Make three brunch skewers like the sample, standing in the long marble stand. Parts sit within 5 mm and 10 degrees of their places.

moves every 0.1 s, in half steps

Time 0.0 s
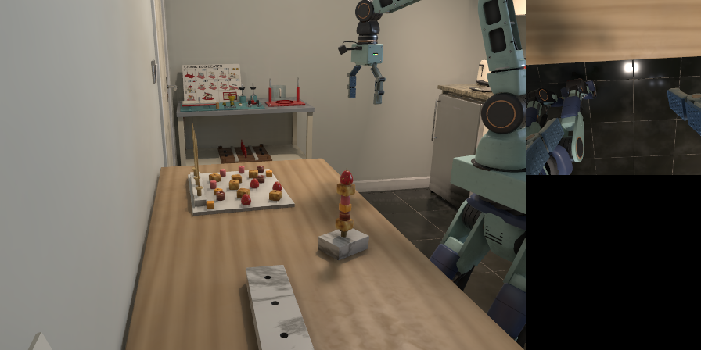C518 R582550625500600500462500593138e645460567

hold
R500494500
R500480500e500482500
R500464500e500464500
R500454500e500456500
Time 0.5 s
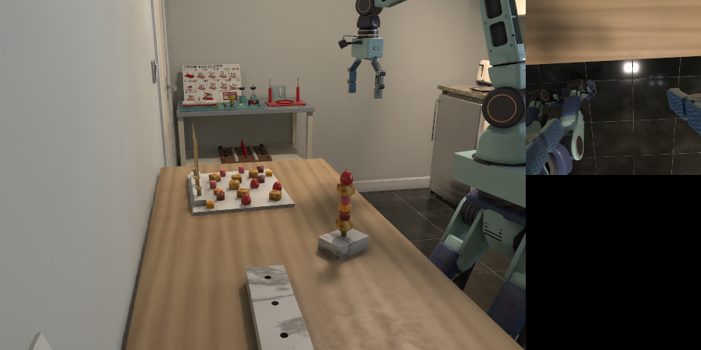C518 R582544625500600500462500593138e645456567

R500456500e500458500
R500462500e500460500
R500476500e498468502
hold
hold
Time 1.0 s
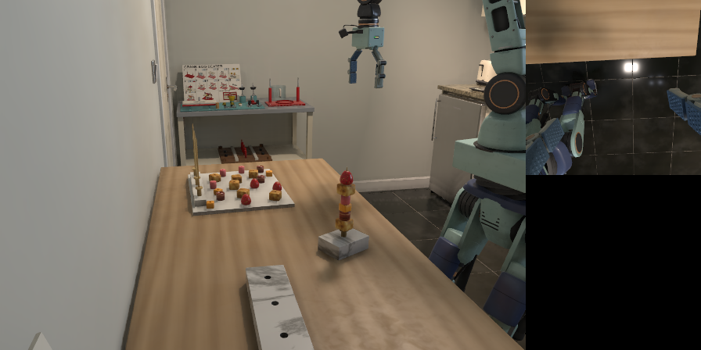C518 R582537625500600500462500593138e645447567

hold
hold
hold
B502501496
B508506483
B517512465
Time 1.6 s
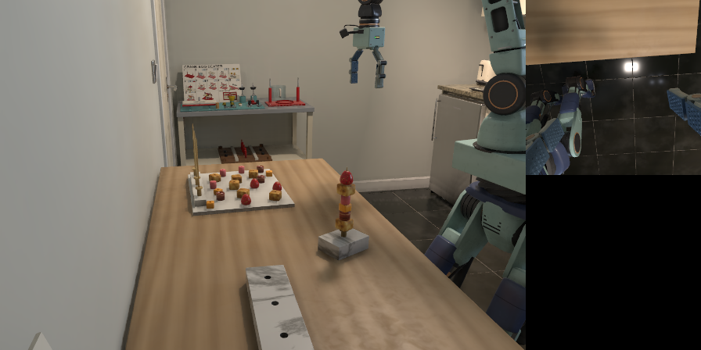C518 R583537626500600500465500594138e645447566

B525517450
B529519443
B526518447
B520514458
B511508476
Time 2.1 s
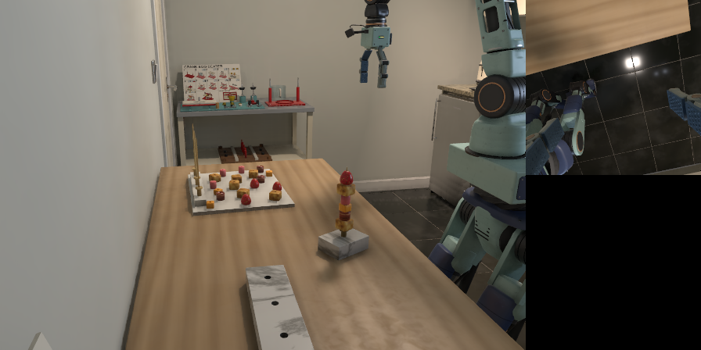C518 R588537627500600500483500599138e638447557

hold
hold
hold
hold
hold
hold
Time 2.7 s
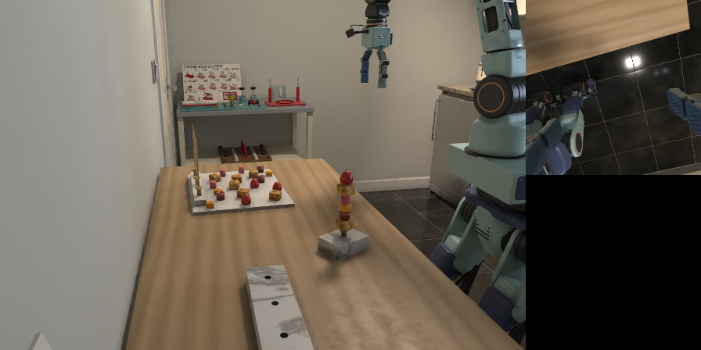C518 R588537627500600500483500599138e638447557

R490502494
R476504485
R451510471500500502500
R431514460498500504500
R413518448498500504500
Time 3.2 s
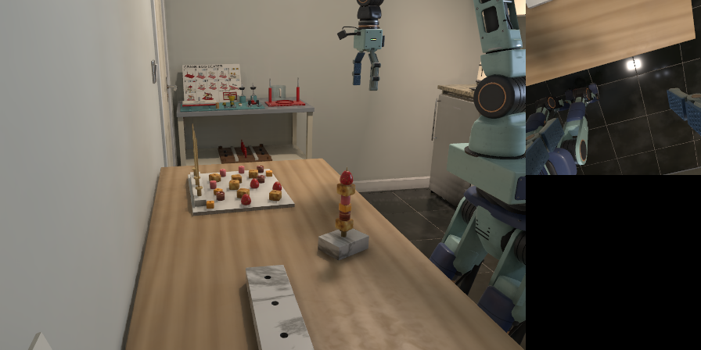C518 R579539622498600500483500599138e635448557

R401520443500500504500
R394522439500500504500
R394520437498500506500
R394520439498500506500
R394522439500502506500
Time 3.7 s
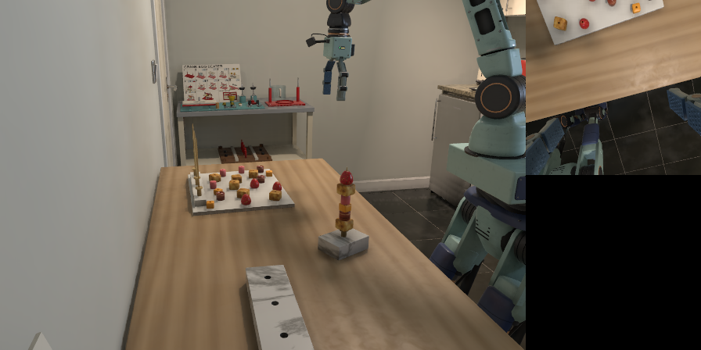C518 R551545605495600499484500599138e625451559

R392522439500502506500
R396520439498500506500
R394520437498500508500
R394522439
R394522439500500506500
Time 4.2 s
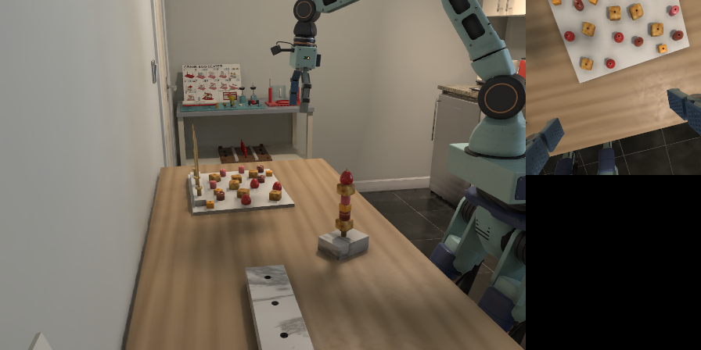C518 R522551588491600499485500599138e608458560

R396522441498500508500
R407518446
R423514456500500506500e450538499
R443510469
R468506483
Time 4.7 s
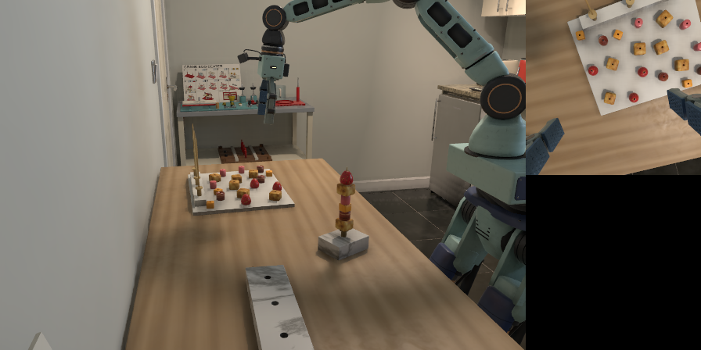C518 R499555575487599498485500599138e593469560

R486502492
hold
hold
hold
R490506498498500506460
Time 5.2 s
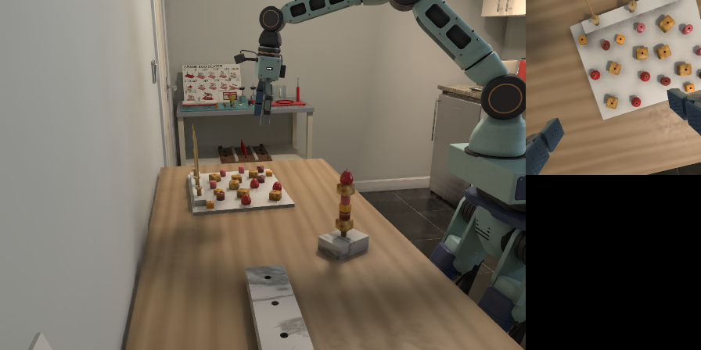C518 R497556574487599498485500599138e592470559

R474516495498500510460
R450530491498500516460
R428544486497500524460
R410554484495500532460
R400560483495500536460
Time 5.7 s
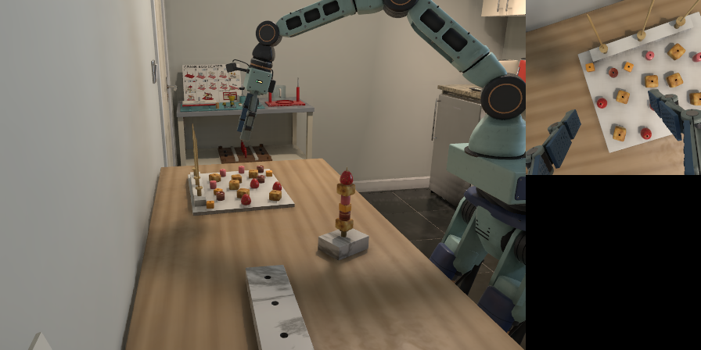C518 R482565571469595495485500599092e587475561

R404558482495500534460
R416548484495500530460
R442532491497500524471
R466520495498500516500
R484508496
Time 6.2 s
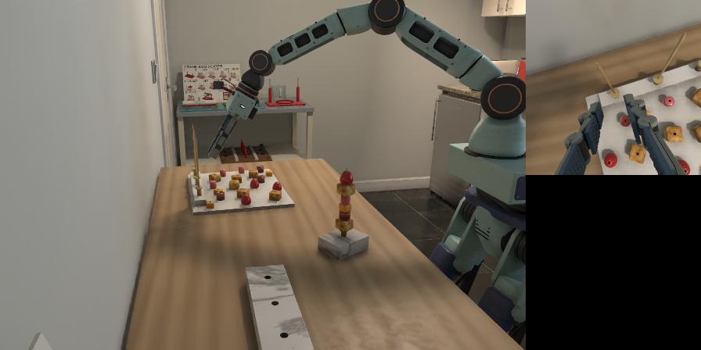C518 R463576568449585492485500599034e581485564

hold
hold
hold
R490510498
R476520497
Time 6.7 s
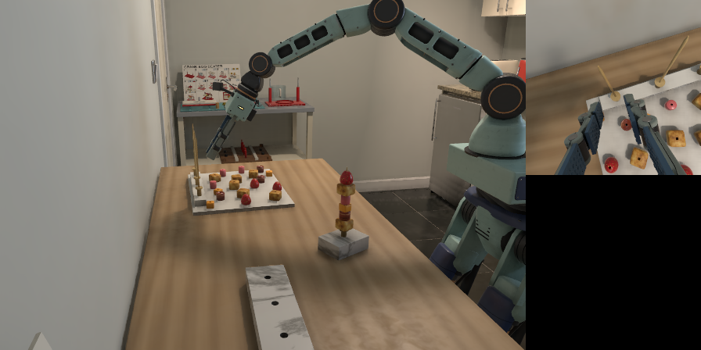C518 R462577567448585492485500599034e580486564

R460538493
R454548493
R460544493
R472528497
R486512498
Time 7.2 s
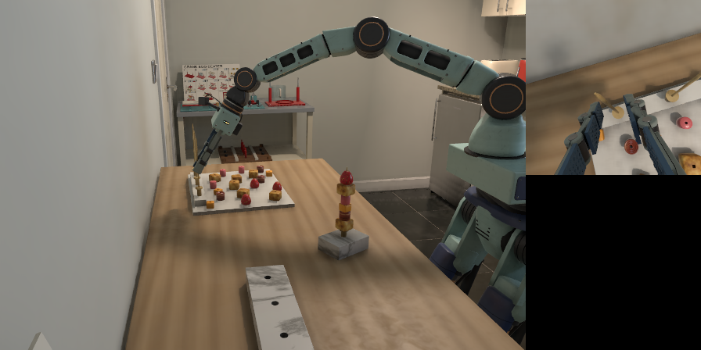C518 R452587566448585492484500599034e571500562

hold
hold
R500498500500500502466
hold
hold
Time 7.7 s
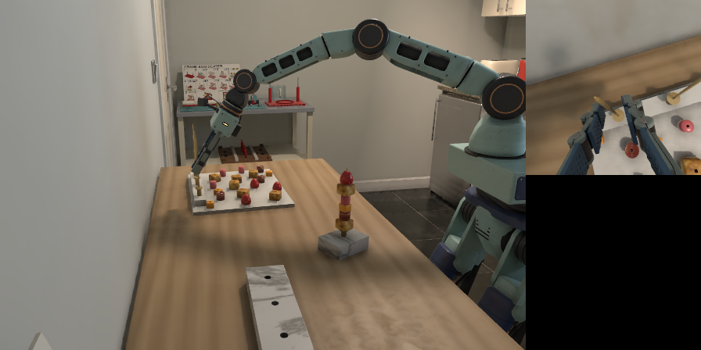C518 R451587566447585492485500599023e571501562

hold
hold
hold
hold
hold
R500488500
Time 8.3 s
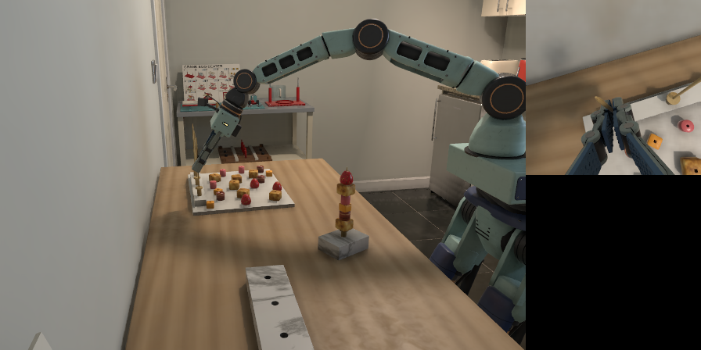C518 R451587566447585492485500599003e571501562

R502472500
R504450494
R508438482
R519452446500500498500
R532476407
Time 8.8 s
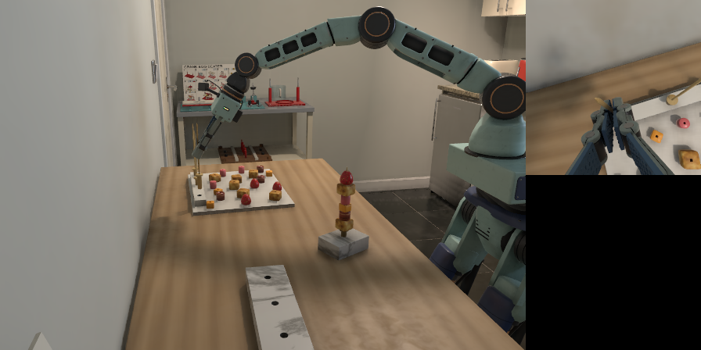C518 R453575560447585492485500599003e575492559

R539494387
R541500385
R543502385
R541502385
R541502383
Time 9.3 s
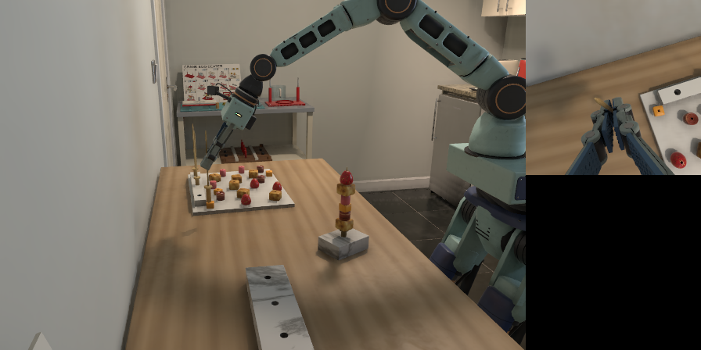C518 R464575529447585492485500599003e581478542

R541502385
R541502383
R543502383
R541502387
R541504385
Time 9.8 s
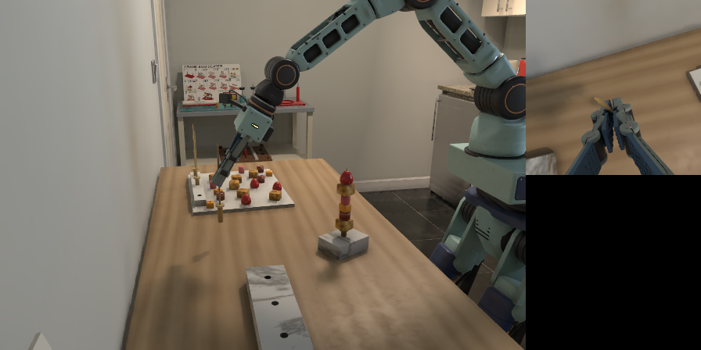C518 R476575498448585492485500599003e587472522

R539502385
R539502387
R541502385
R541502387
R541502385
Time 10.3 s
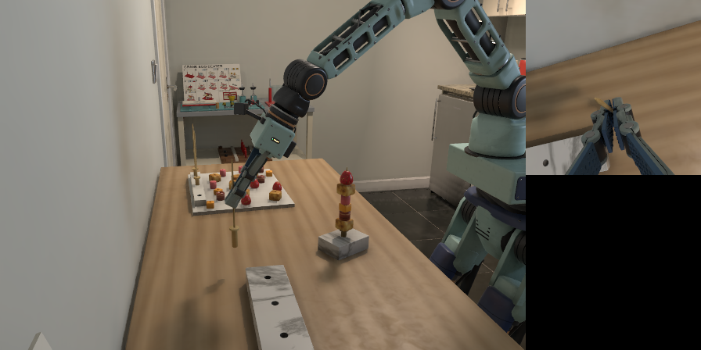C518 R487576466448585492485500599003e594473502

R539502385
R541502385
R539502387
R539502385
R539502383
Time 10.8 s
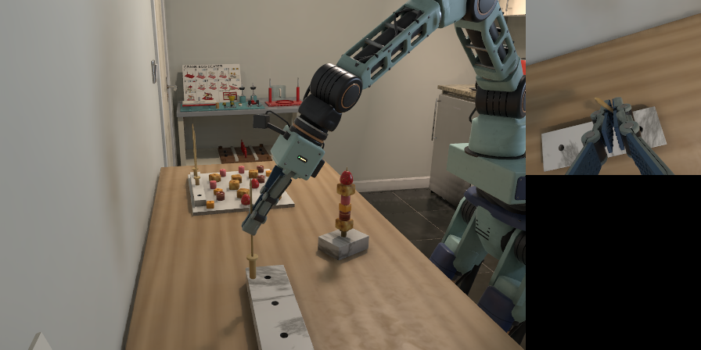C518 R498576434448585492485500599003e601479484

R541502385
R539502387
R533502401
R530502415
R520502439
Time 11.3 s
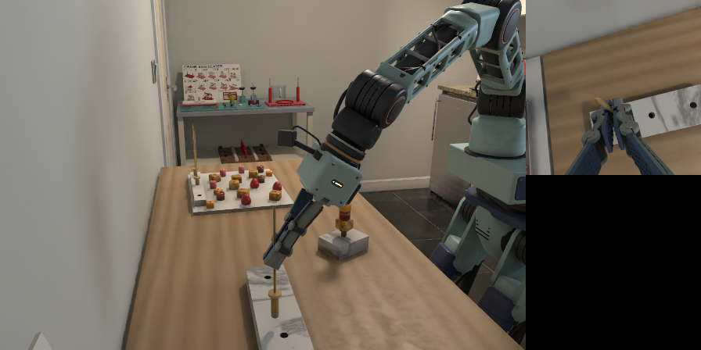C518 R508577406448585492485500599003e605492470

R513500464
R504500484
hold
hold
hold
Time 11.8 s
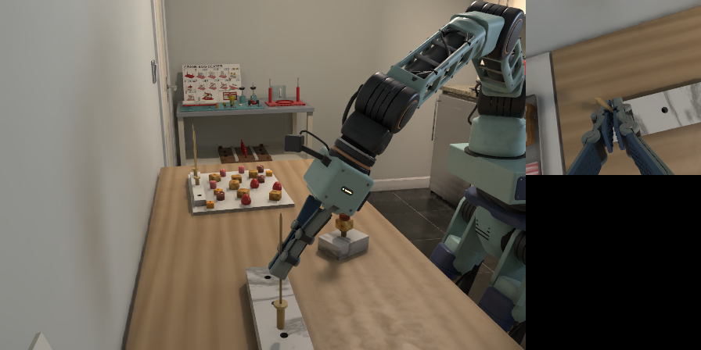C518 R509577401448585491484500599003e605495468

hold
R502504502
R504508504
R506510506
R506510506
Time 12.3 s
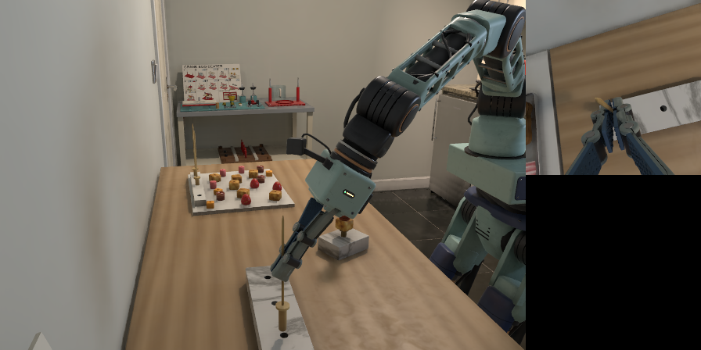C518 R510579402448585491484500599003e606494468

R504508504
R504510504
R502510502
R500510500
R500512500
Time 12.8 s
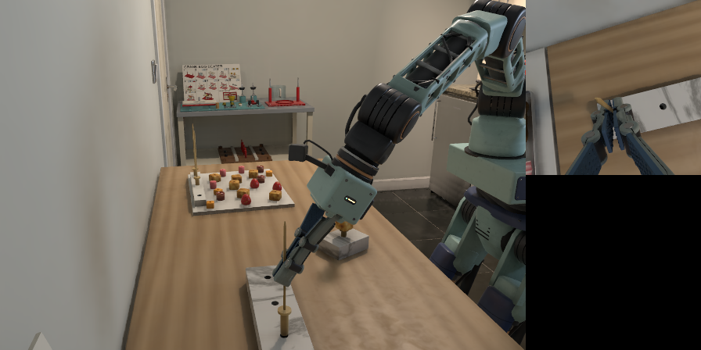C518 R511581403448585491484500599003e606494468

R500512500
R500512500
R500512500
R500512500
R500510500
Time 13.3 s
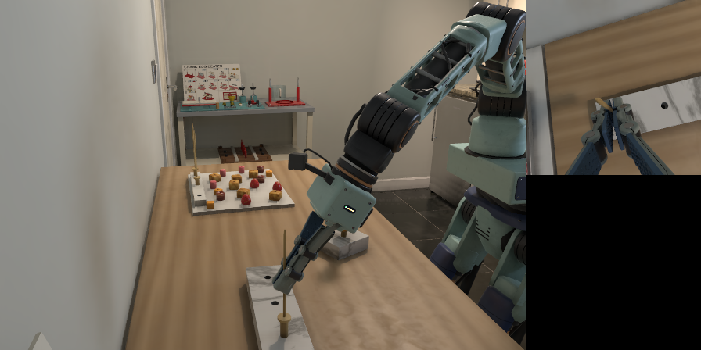C518 R511585403448585491484500599003e606495467

R500510500
R500512500
R500512500
R500512500
R500512500
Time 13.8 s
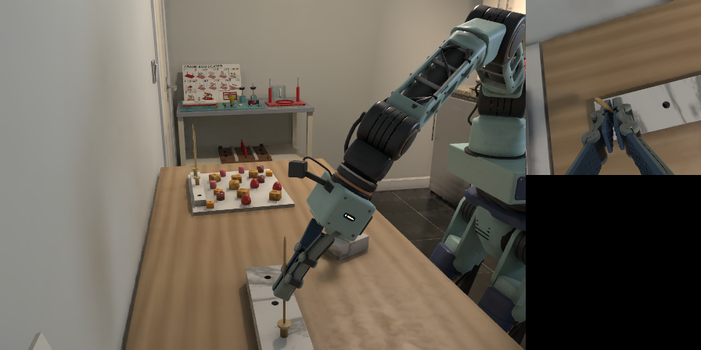C518 R511588403448585491484500599003e606497467

R500512500
R500508500
R500500500
hold
hold
hold
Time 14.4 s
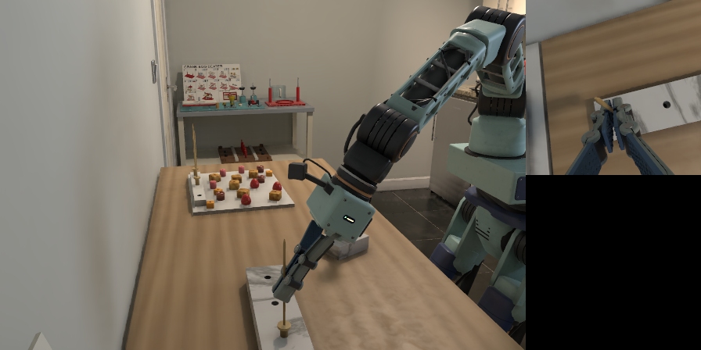C518 R511588402448585491484500599003e606497466

hold
hold
R502500500502500500524
hold
hold
hold
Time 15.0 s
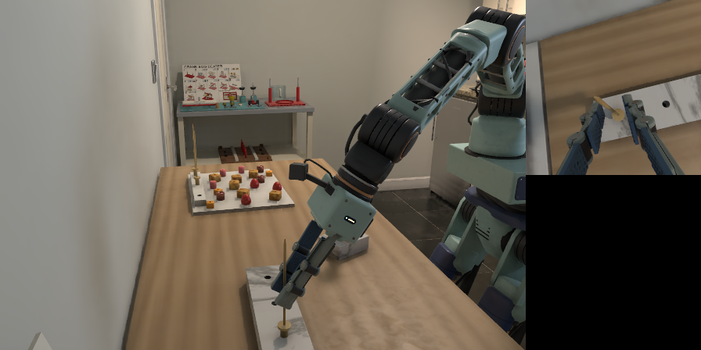C518 R511588402448585492484500599030e606497466

hold
hold
hold
hold
R512496504
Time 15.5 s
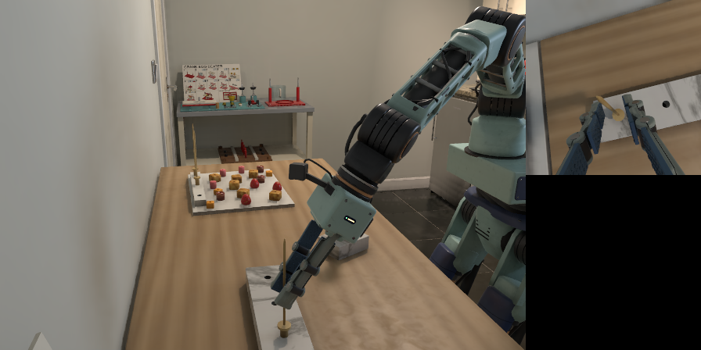C518 R511588403448585492484500599030e606497466

R528490505498500500504
R554480511
R569472522
R550470559
R514474596
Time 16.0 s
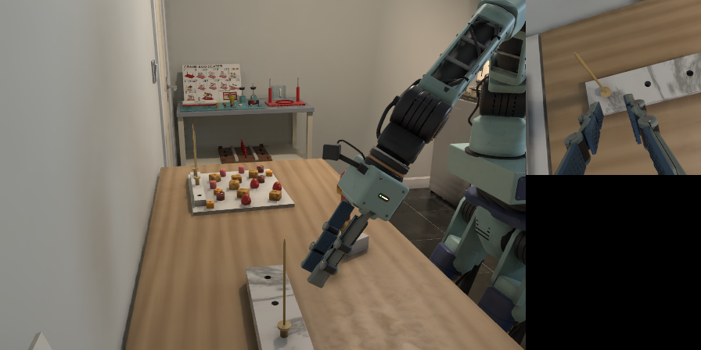C518 R524582412447584491484501599034e617483470

R483480616
R469484621
R467484621
R467484619
R467484617
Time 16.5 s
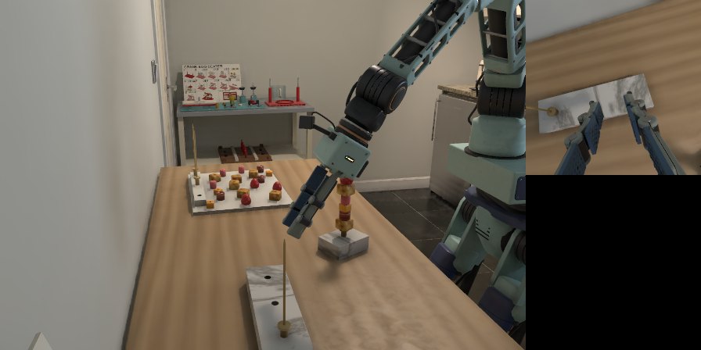C518 R516577445447584491484501599034e614468486

R467484617
R465484621
R465484619
R465484619
R467482617
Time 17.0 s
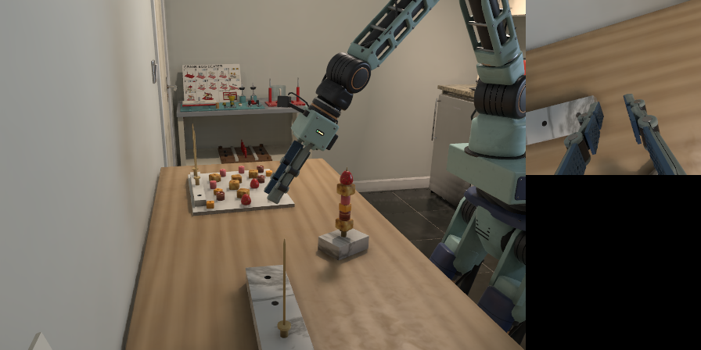C518 R506573477447585491484500599034e609460506

R467482619
R465484619
R465486617
R465484619
R465482621
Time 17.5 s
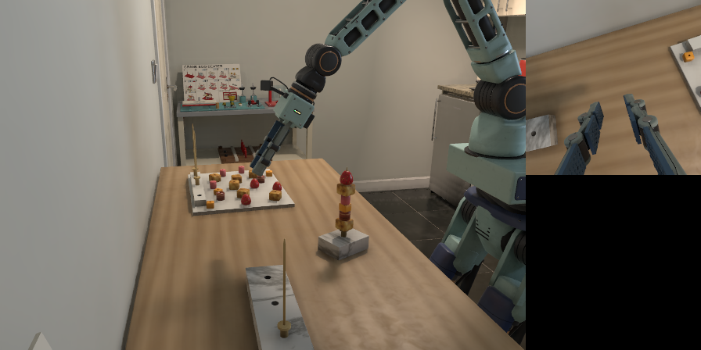C518 R497568510448585492484500599034e604457527

R465482621
R465484619
R465484619
R465484621
R467486615
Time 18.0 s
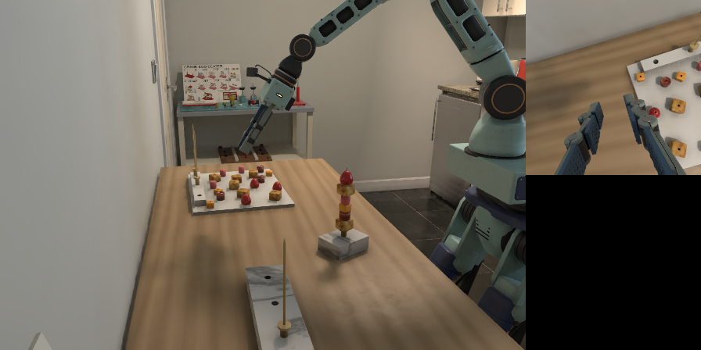C518 R487563542448585492484500599034e601460548

R469486605
R472488591
R482492562
R489494538
R494496516
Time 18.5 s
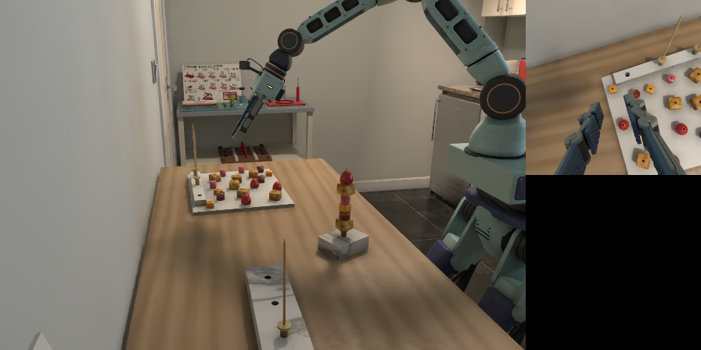C518 R482561561448585491484500599034e598465559

hold
hold
hold
B500496500
B500490500
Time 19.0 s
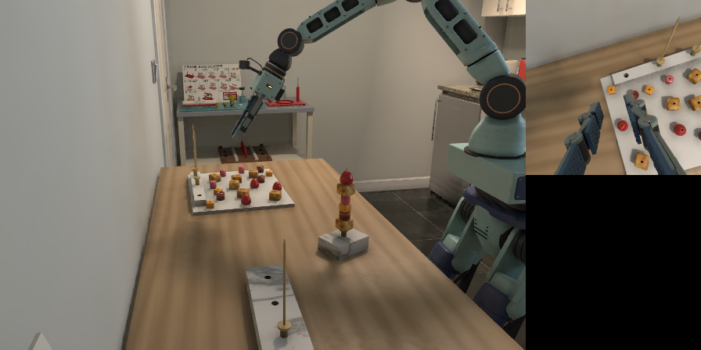C518 R482561561448585492485500599034e598465560

B500483500
B500478500
B501473500
B501469500
B500467500
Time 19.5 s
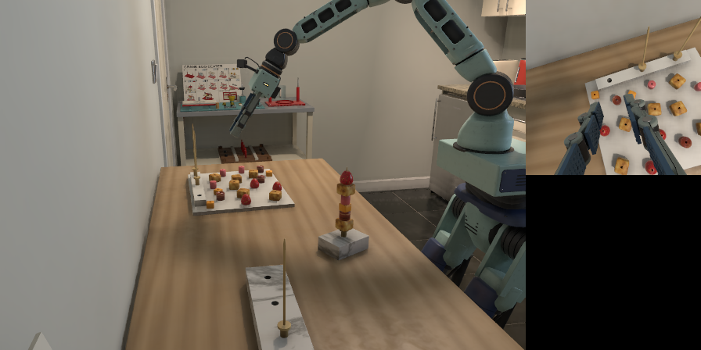C518 R479561575448585492485500599034e596465572

B500465500
B500466500
B501469500
B501474500
B500479500
